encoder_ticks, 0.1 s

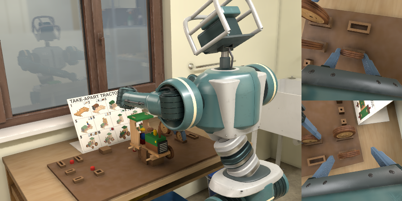R joints 86 49 -94 77 106 -59 -71, 587 -235 129, 23 42 -88, 97 1 26, 106. L joints 85 3 -109 85 76 -44 -3, 454 -140 49, 19 -42 -88, -98 -1 -21, 63. Torso joints 353. Base. Camera -710 852 640, 79 -55 -25, -58 -81 -4
3025,2603,980,2928,3259,1376,1243,106,3019,2081,804,3010,2907,1547,2017,63,353,0,0,2048

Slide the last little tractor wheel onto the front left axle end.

3025,2603,980,2929,3259,1376,1243,106,3019,2082,805,3010,2908,1547,2017,52,353,0,0,2048
